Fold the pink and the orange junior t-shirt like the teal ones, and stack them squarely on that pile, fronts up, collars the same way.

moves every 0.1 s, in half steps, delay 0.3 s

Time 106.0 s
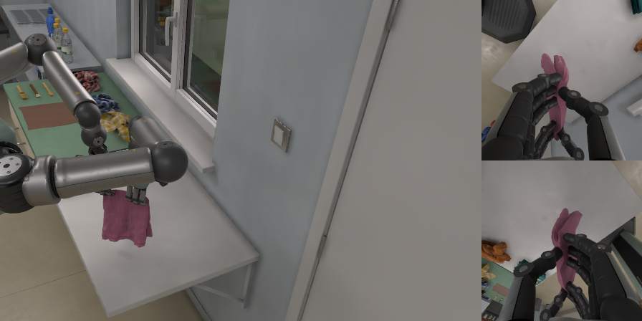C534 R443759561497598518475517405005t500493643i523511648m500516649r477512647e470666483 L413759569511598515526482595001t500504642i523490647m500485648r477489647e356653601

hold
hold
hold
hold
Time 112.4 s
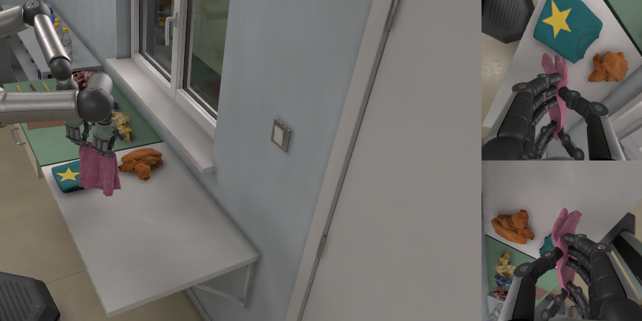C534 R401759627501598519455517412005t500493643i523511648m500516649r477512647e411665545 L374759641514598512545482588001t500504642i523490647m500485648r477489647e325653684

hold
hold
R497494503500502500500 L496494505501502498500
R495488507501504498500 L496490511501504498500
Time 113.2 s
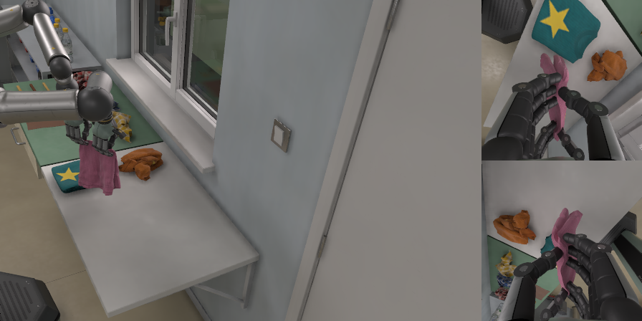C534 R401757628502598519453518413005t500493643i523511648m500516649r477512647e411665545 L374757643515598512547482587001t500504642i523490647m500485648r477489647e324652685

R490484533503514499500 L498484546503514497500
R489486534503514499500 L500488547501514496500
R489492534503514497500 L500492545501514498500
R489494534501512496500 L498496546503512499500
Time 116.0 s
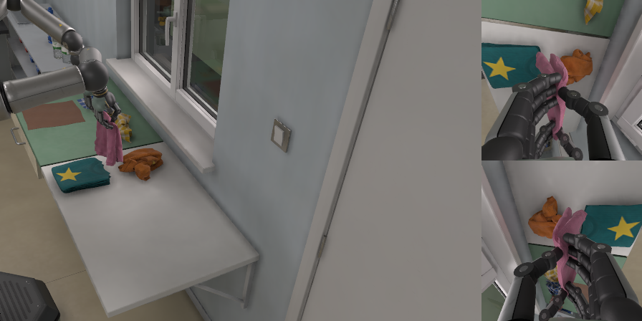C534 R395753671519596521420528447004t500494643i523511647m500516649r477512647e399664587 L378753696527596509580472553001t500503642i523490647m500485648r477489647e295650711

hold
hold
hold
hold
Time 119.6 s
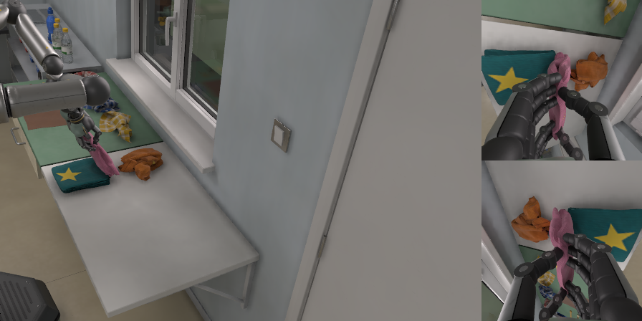C534 R377775660529591529424540449004t500494643i523511647m500516649r477512647e400677589 L361775685538591515576460550001t500503642i523490647m500485648r477489647e290666718

R473522481503500497500e494518511 L475520482502500494500
R475522480503500497500 L475522480503500497500
R475522480501500496500 L475522480503500497500e496534505
R477520481501500496500 L477520483503500497500e485544507
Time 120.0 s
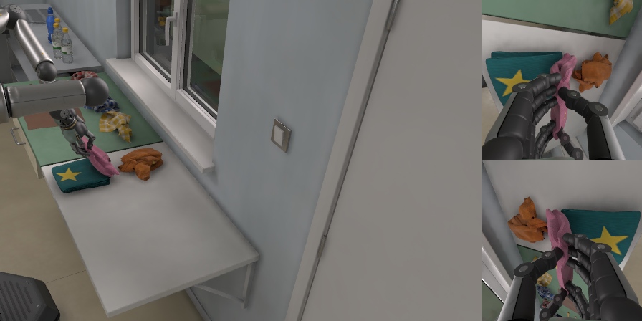C534 R372780657532590531425544450004t500494643i523511647m500516649r477512647e398680591 L356780682541590517575456550001t500503642i523490647m500485648r477489647e288672719

R475522482503500497500 L475524482501500496500
R475522482503500497500 L477524483502500494500
R475522482503500497500 L477522483
R477522483502500494500 L477522483503500497500
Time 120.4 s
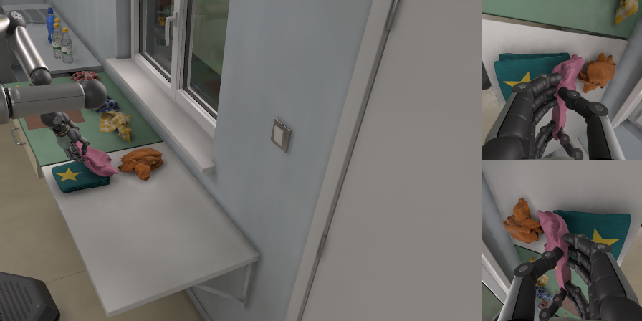C534 R367785653534588532426546451004t500494643i523511647m500516649r477512647e396684595 L351785678543588519574454549001t500503642i523490647m500485648r477489647e287679720

R479524482 L477522483503500497500e487536501
R477524483503500497500 L475524482503500497500e475548504
R477524483503500497500 L477522483501500496500
R477522483503500497500 L478522483501500496500
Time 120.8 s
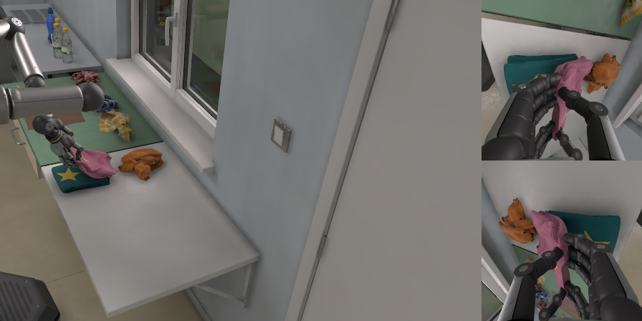C534 R362790650537587534428549451004t500494643i523511647m500516649r477512647e393689598 L346790675546587520573450548001t500503642i523490647m500485648r477489647e285685720

R477524481501502496500 L478524483503500497500e484532498
R479524482501500496500 L479524482503500497500e473538503
R478524483 L479524482501500496500e477530500
R478524483503500499500 L478524483e481522499
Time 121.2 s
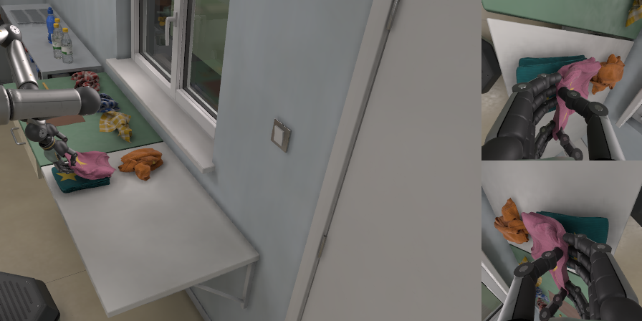C534 R357796647538585535429552453004t500494643i523511647m500516649r477512647e389694601 L341796672548585522571448547001t500503642i523490647m500485648r477489647e281693721

R478524483503502497500 L478524483501500496500e484522498
R478524483 L478526483e491520497
R477524483501500498500 L478524483e502516494
R482520485 L482520485501502498500e509512493
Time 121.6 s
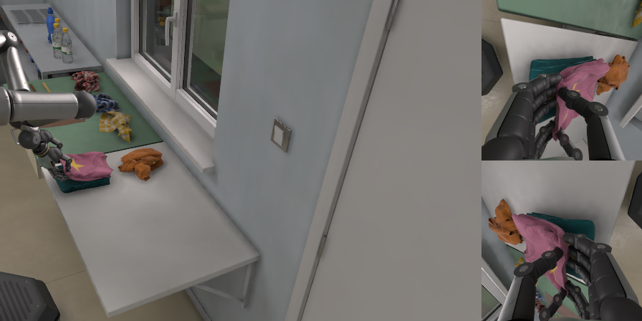C534 R353801644540584537430554453004t500494643i523511647m500516649r477512647e385700604 L336802669549584523570446547001t500503642i523490647m500485648r477489647e276700721

R486518486501500498500 L486518486e514510492
R489512490 L491512490501500498500e511510493
R492508493 L494508493e504510495
R496504494 L495504496e499506497
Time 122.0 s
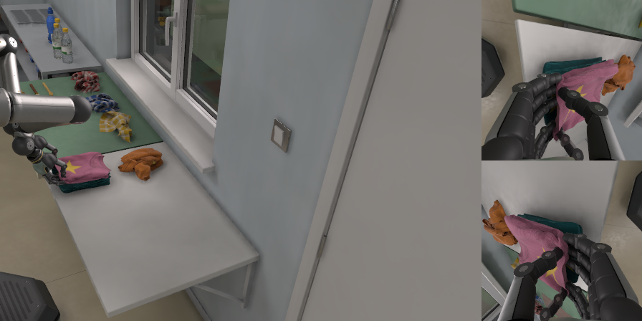C534 R349807641541583537430555454004t500494643i523511647m500516649r477512647e380706606 L332807666550583523570445546001t500503642i523490647m500485648r477489647e276704720

hold
hold
hold
hold
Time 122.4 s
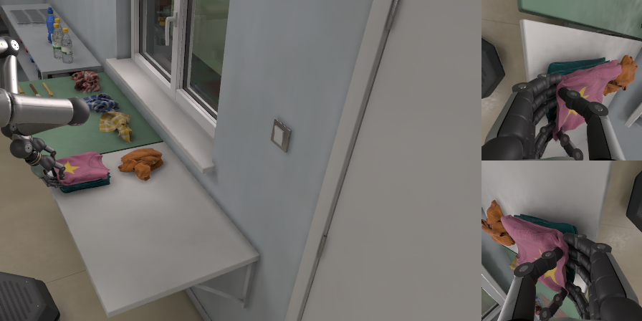C534 R347808640542583537431556454004t500494643i523511647m500516649r477512647e378709606 L331809665551583523569445546001t500503642i523490647m500485648r477489647e277706719

hold
Rt500492502i500501499m500495497r500500499 Lt500511504i500498500m500504498r500500499
Rt500487503i500505499m500498497r500504499 Lt500517504i500495500m500501498r500496500
Rt500481503i500509499m500502497r500508499 Lt500522504i500492500m500497498r500492500
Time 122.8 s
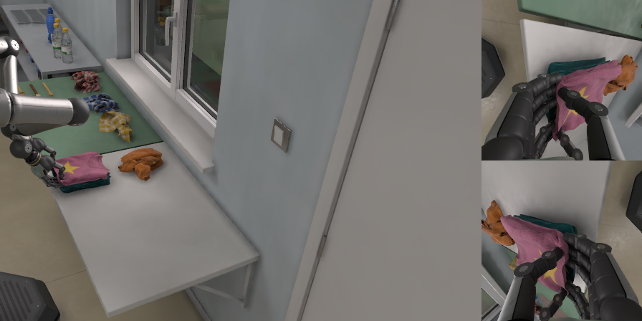C534 R347808640542583537431555454004t500494643i523511647m500516649r477512647e378709606 L331809665551583523569444546001t500503642i523490647m500485648r477489647e278706719

Rt500479501i500511500m500508498r500511500 Lt500519501i500489500m500491499r500489500
Rt500483500i500511500m500512500r500512500 Li500488500m500488500r500488500
Rt500489499i500511500m500513501r500511500 Lt500510499i500488500m500488500r500488500
Rt500493499i500511500m500511501r500511500 Lt500509500i500488500m500488501r500488500
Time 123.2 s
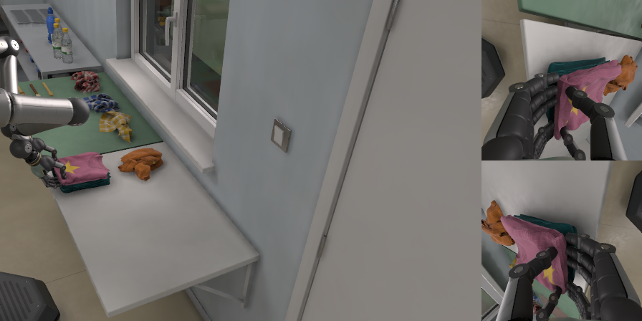C534 R347808640542583537431555454016t500481645i523516646m500515646r477516646e378709606 L331809665551583523569444546016t500518645i523485647m500485646r477485647e278705719

Lm500492500r500492500
Rt500498500
Rm500502500r500502500 Lm500498500
hold
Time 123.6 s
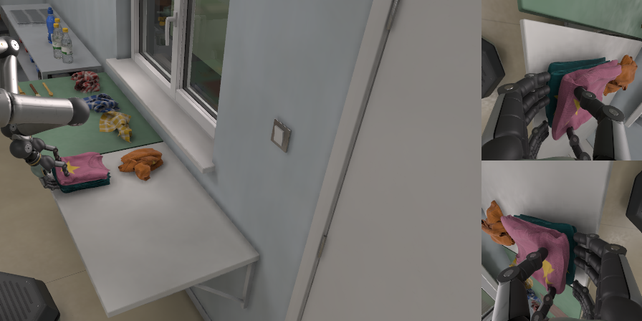C534 R347808640542583537431555454043t500468645i523529647m500529647r477529647e378709606 L331809665551583523569444546041t500530645i523472647m500471647r477471647e278705719

hold
hold
hold
hold
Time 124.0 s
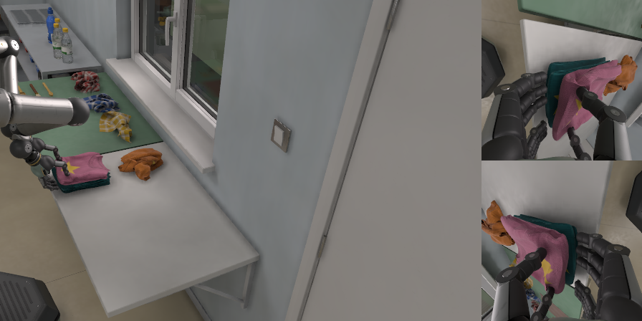C534 R347808640542583537431555454047t500466645i523532647m500531647r477532647e378709606 L331809665551583523569444546047t500533645i523468647m500468647r477469647e278705719

hold
hold
hold
hold
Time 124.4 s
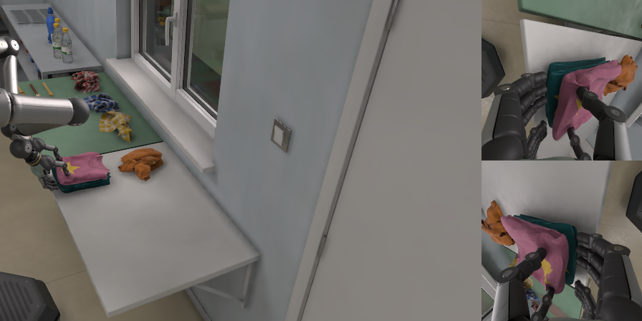C534 R347808640542583537431555454047t500466645i523532647m500531647r477532647e378709606 L331809665551583523569444546047t500533645i523468647m500468647r477469647e278705719

hold
L497498497
R495496496 L494496493502500501500e491506501
R490492492499500502500 L491494490501500503500e476514502
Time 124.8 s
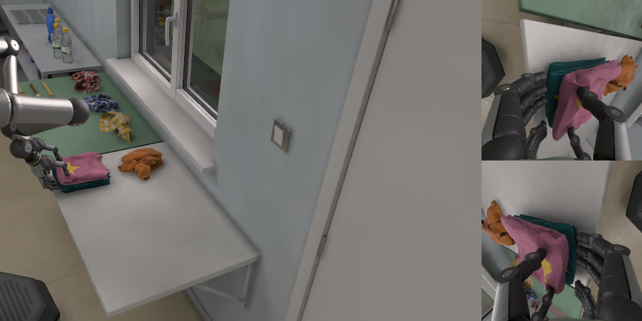C534 R347808640542583537431555454047t500466645i523532647m500531647r477532647e378709606 L331809665551583523569444546047t500533645i523468647m500468647r477469647e278705719

R490484492498500506500e508480503 L489484490498498506500
R496474494495500507500e515462506 L493474489495498507500
R501470498495500509500e518450504 L500468496495500509500
R503468499495500509500e521448501 L504468501495502509500
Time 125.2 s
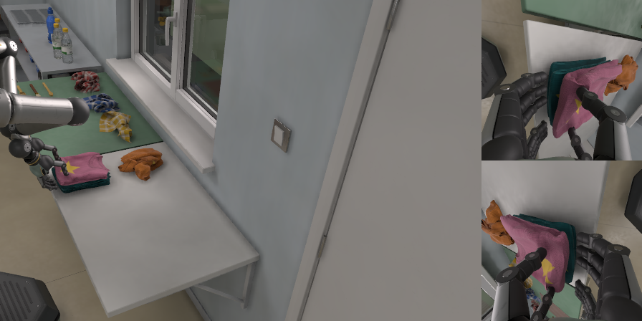C534 R346808639541584537430554454047t500466645i523532647m500531647r477532647e378709607 L330808664550584523570445546047t500533645i523468647m500468647r477469647e276707719

R506466500494500511500e523444496 L504466508495500509500
R508462501491500512500e524436494 L509462505494500511500
R510458502491500512500e529442485 L511460506493500514500e540510491
R513456505491500514500e539452470 L516456508492500516500e556486499
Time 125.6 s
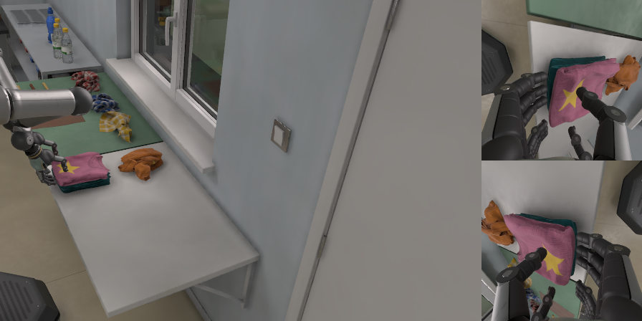C534 R346801639535587533427548452047t500466645i523532647m500531647r477532647e381699608 L329801664544587520573452548047t500533645i523468647m500468647r477469647e260714718

R517458506490500516500e545458459 L519456507492500516500e565458509
R523458508490500516500e544460455 L524456509492500516500e564440513
R526460510490500516500e540462455 L526460510492500516500e555436512
R524466509493500514500 L523466506493500514500e543442510
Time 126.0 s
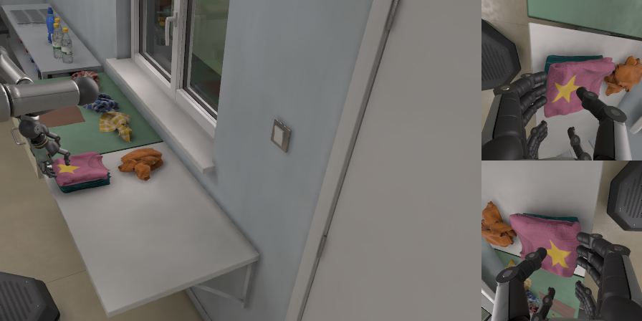C534 R349793640527592527423537449047t500466645i523532647m500531647r477532647e387687605 L332793665536592514577462551047t500533645i523468647m500468647r477469647e266715717

R519472507494500511500 L519470505493500512500e533446508
R515478506495500509500 L516478504495500509500e524456505
R510484502495500507500 L512484502495500507500e516470502
R506492500 Le508484503
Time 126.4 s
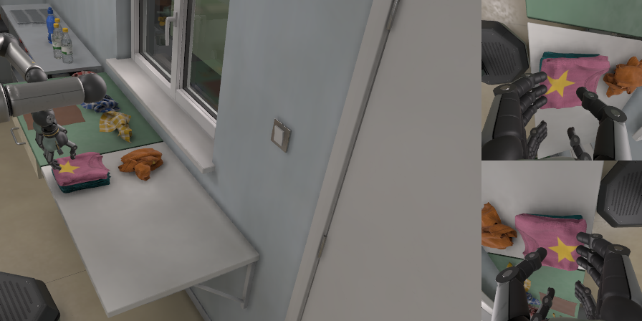C534 R354785643517596521419525447047t500466645i523532647m500531647r477532647e395679596 L337785668526596508580474554047t500533645i523468647m500468647r477469647e277703720

L503496499
hold
R499498497
B500499500
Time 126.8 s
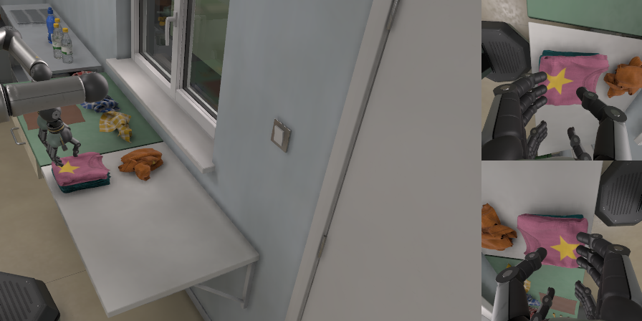C534 R356783643513598518419521446047t500466645i523532647m500531647r477532647e398676592 L339783668521598505581479554047t500533645i523468647m500468647r477469647e281695720

B504493500
B511482499
L504498495 B519469498
B525458497
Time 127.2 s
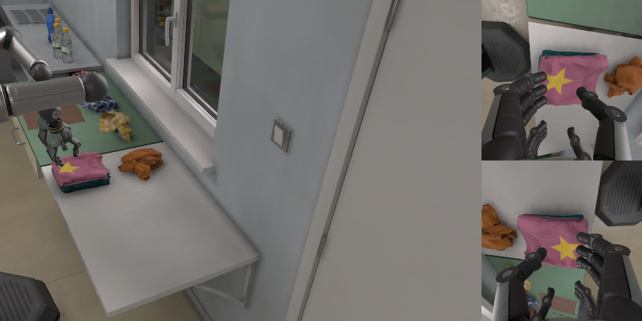C534 R356783643513597518419521446047t500466645i523532647m500531647r477532647e398676592 L339783668522597505581479554047t500533645i523468647m500468647r477469647e281695720

B529452497
B529452497
B527456498
B521465498
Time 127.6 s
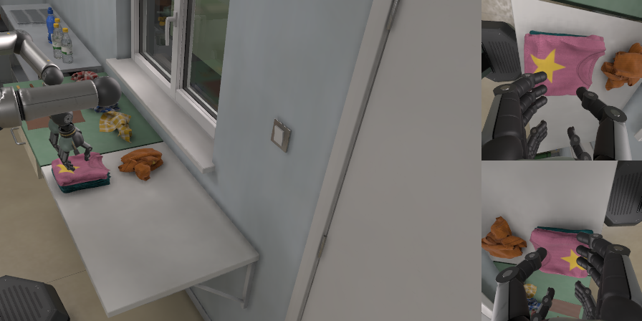C534 R368782638513597518418521446047t500466645i523532647m500531647r477532647e411677585 L352782663522597505582479554047t500533645i523468647m500468647r477469647e296695715

B514476499
B506490499
hold
hold
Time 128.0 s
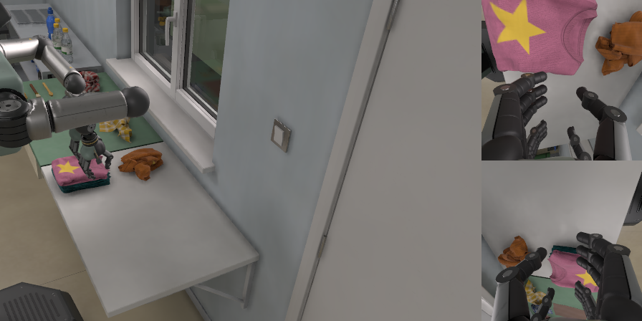C534 R392783627513597518418521447047t500466645i523532647m500531647r477532647e431676577 L376782652521598505582479553047t500533645i523468647m500468647r477469647e316695706

hold
hold
hold
hold
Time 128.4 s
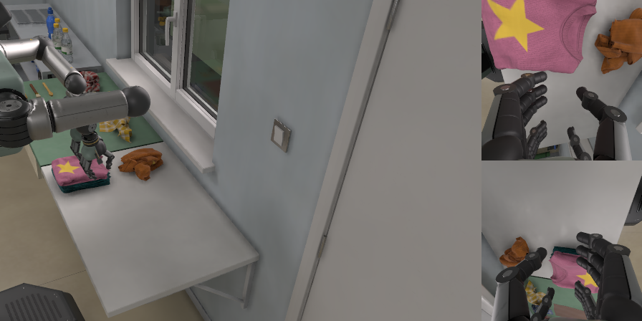C534 R392782627513597518418521447047t500466645i523532647m500531647r477532647e434676575 L376782652522597505582479553047t500533645i523468647m500468647r477469647e319695705

hold
hold
R500498496 L498498506500496500500t500498500i500502500m500501500r500502500
R503498491498500499500 L503500514497490501500t500495500i500505500m500505500r500505500e497486503
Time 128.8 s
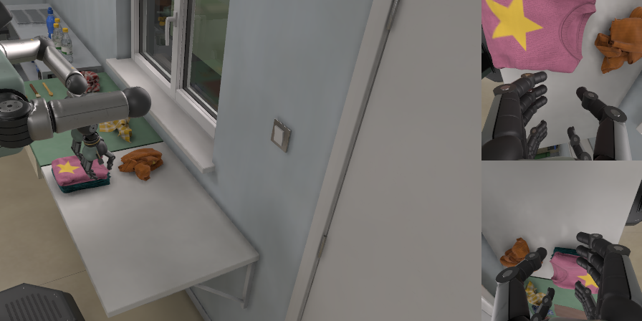C534 R393783627513597518418521447047t500466645i523532647m500531647r477532647e434677575 L377782652522598505582479553047t500533645i523468647m500468647r477469647e319695705

R508498484 L506502524497484501500e495474507
R509498480499498497500 L508502531497478501500t500498500i500501500m500501500r500501500e497466508
R511498476497498497500 L509502540495472502500t500494498i500503499m500503499r500503499e491472507
R514496473495498496500 L509504546494468504500t500498500i500502500m500501500r500502500e486484508
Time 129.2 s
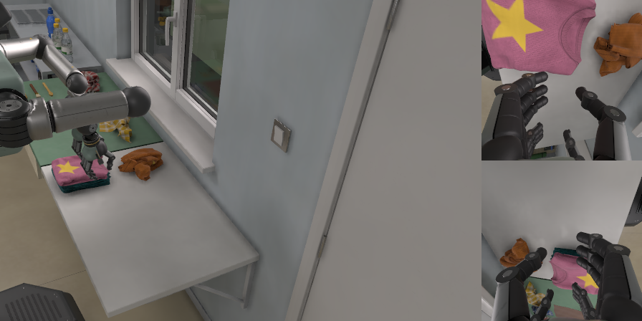C534 R393782626513598518418521447047t500466645i523532647m500531647r477532647e434676575 L377783654521598505580480556045t500532645i523470647m500469647r477470647e319694705

R515494471495498496500 L509506550495466502500t500496499m500502500e485494505
R515494471496498499500 L511508551495466502500t500492498i500504499m500504499r500504499
R517496470496498499500 L512508547495468502500t500501500i500501500m500501500r500501500
R518496468497498497500 L514508548495466502500r500499500
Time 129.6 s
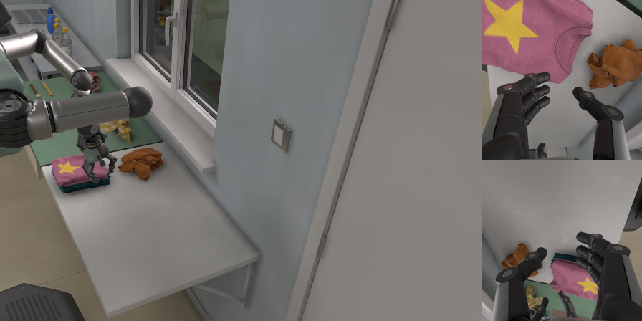C534 R397782621515598515419521445047t500466645i523532647m500531647r477532647e436675573 L379784664518598506566484574037t500527645i523473646m500473646r477474646e317689707

R518496468497498497500 L513508545497466503500r500498501
R518494468496498499500 L513510545496466505500t500502501
R519494466 L515512546495466502500
R519494466499500497500 L516514544495466502500
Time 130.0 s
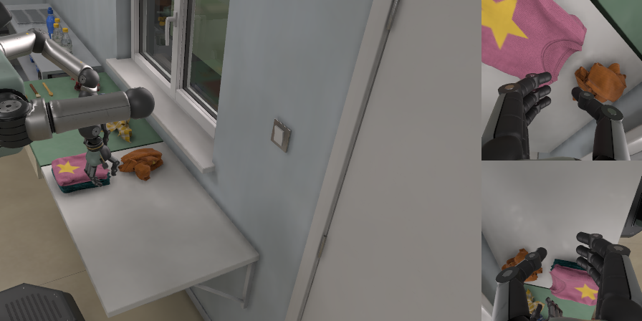C534 R400781615517598513420521443047t500466645i523532647m500531647r477532647e438674568 L382786675514599506545488588034t500526644i523475646m500475646r477475646e314689708

R521494465499500497500 L516514542497466503500
R521492465 L518514539497468503500
R522492463 L518516539495466502500
R522494463e513488458 L518518537495466502500
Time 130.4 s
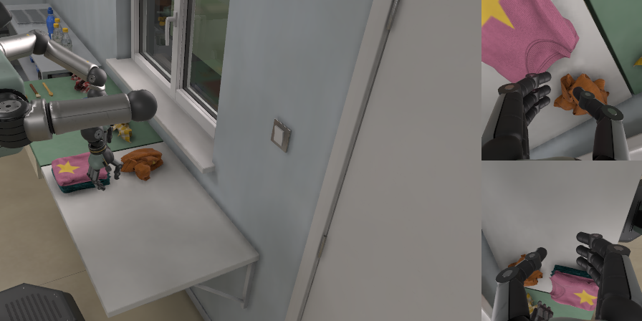C534 R405780608518598511421521442047t500466645i523532647m500531647r477532647e441672562 L385789685510599505521493597036t500527645i523475646m500474646r477474647e315690707

R521492465 L517520534497466503500
R523490466 L517522534497466503500
R524492464 L517524534497466503500
R524490464 L518526532497466503500
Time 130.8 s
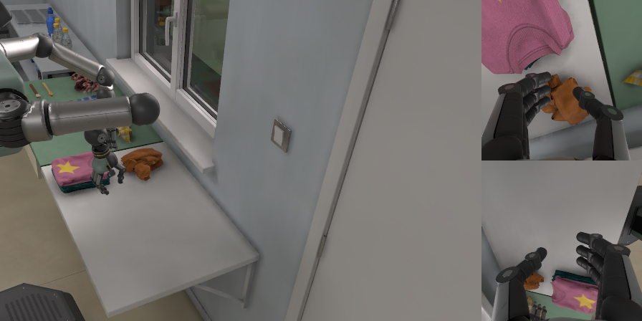C534 R410779601518598511421521442047t500466645i523532647m500531647r477532647e444670554 L389793694506600504496497600036t500527645i523475646m500474646r477474647e318693706

R524490464 L519528530497466503500
R524490464 L517528528497468501500
R523490468 L515526523497472501500
R519490473 L515520516497476501500
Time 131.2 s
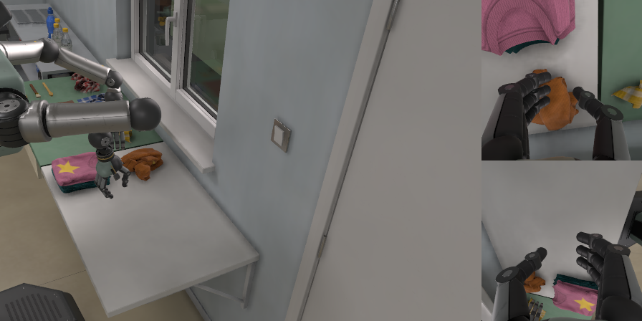C534 R415777594518598511421521442047t500466645i523532647m500531647r477532647e446669543 L393799702502600502471499596035t500527645i523475646m500474646r477474647e324696703

R512492479 L510516512499482502500
R509494486 L506512507499488502500
R505496493 L503506503500494500500
hold
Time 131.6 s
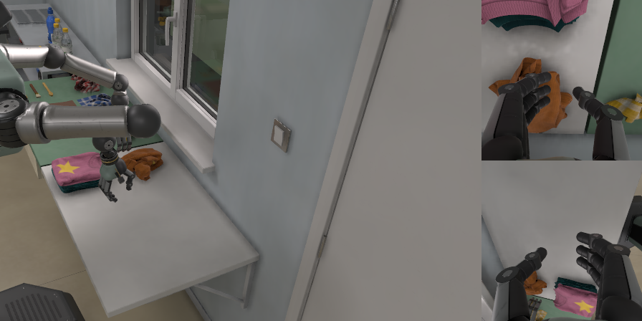C534 R420775587518598511421521442047t500466645i523532647m500531647r477532647e447667532 L397805707501600500452500588035t500527645i523475646m500474646r477474647e330700699

hold
hold
hold
hold
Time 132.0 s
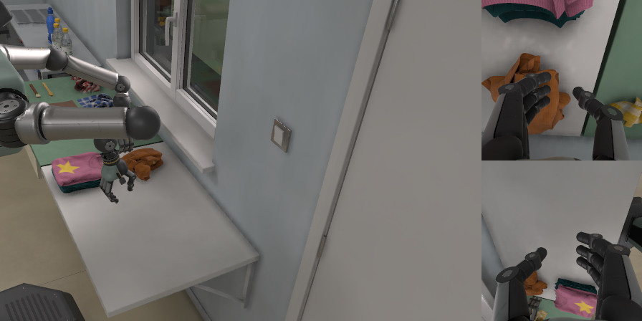C534 R421775586518598511421521442047t500466645i523532647m500531647r477532647e447667528 L398806708500600500449500586035t500527645i523475646m500474646r477474647e332702698

R497500501 L498496499
hold
L497498501
hold
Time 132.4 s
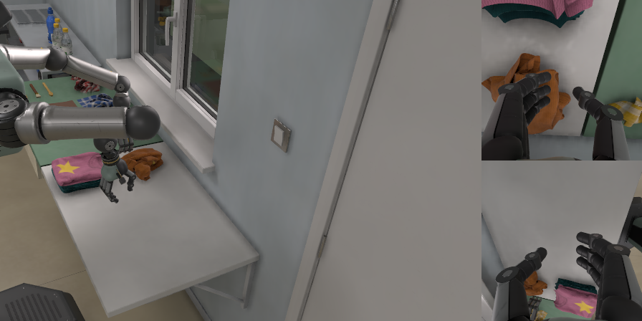C534 R421775586518598511421521442047t500466645i523532647m500531647r477532647e447667529 L398806708500600500449500586035t500527645i523475646m500474646r477474647e332702698

hold
Li500509500m500508500r500508500
Li500506502m500506502r500507501
Li500507502m500506502r500507501
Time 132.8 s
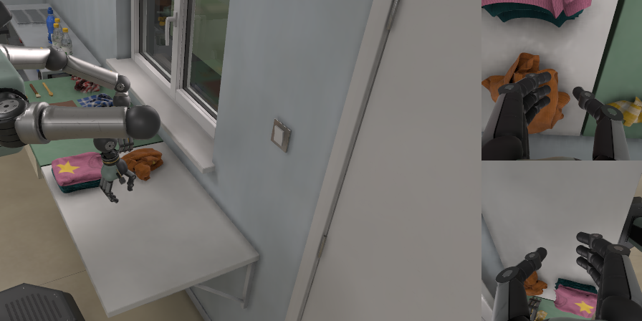C534 R421775586518598511421521442047t500466645i523532647m500531647r477532647e447667529 L398806708500600500449500586035t500527645i523475646m500474646r477474647e332702698

Li500508500m500508501r500508500
Li500510499m500510499r500510499
Lm500509499r500509499
Li500505499m500506499
